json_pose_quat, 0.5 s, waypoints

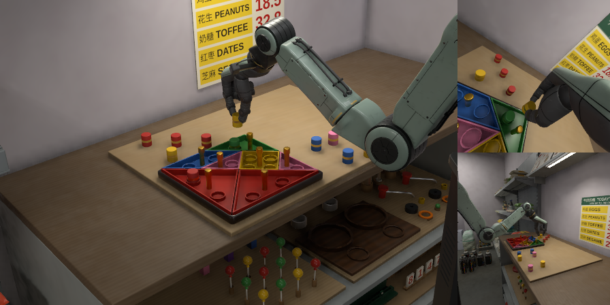R 494 454 111, 4 3 -100, 85 52 6, 11, tips 19 34 149, 21 75 150, 8 53 80, -13 50 72. Base. Camera -898 451 726, 89 2 -46, 0 -100 -4
{"arm": {"position": [0.494, 0.454, 0.111], "rotation": [0.011, 0.491, 0.871, 0.026], "gripper": 0.011, "thumb": [0.019, 0.034, 0.149], "index": [0.021, 0.075, 0.150], "middle": [0.008, 0.053, 0.080], "ring": [-0.013, 0.050, 0.072]}, "base": [0.000, 0.000, 0.000]}

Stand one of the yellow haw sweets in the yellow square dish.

{"arm": {"position": [0.411, 0.386, 0.096], "rotation": [0.013, 0.554, 0.832, 0.020], "gripper": 0.000, "thumb": [0.020, 0.042, 0.147], "index": [0.022, 0.068, 0.149]}}
